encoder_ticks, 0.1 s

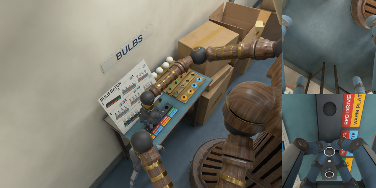R joints -7 67 -90 78 67 -85 -51, 555 262 37, 0 0 -100, -72 69 0, 19, tips 0 -19 179, 21 0 179, 0 20 179, -18 0 179. L joints -66 -66 102 140 83 -116 112, 318 538 262, 0 0 -100, 0 -100 0, 195, tips 0 110 179, 110 0 179, 0 -110 179, -110 0 179. Torso joints 356. Base. Camera 52 723 1219, 48 -40 -78, -74 -66 -11
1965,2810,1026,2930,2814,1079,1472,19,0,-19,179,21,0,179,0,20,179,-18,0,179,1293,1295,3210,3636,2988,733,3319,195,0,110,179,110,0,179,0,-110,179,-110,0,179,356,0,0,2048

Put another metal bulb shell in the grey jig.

1965,2809,1026,2929,2812,1081,1471,5,0,-9,173,8,0,172,-1,4,170,-3,0,171,1292,1295,3210,3636,2988,733,3320,195,0,110,179,110,0,179,0,-110,179,-110,0,179,356,0,0,2048
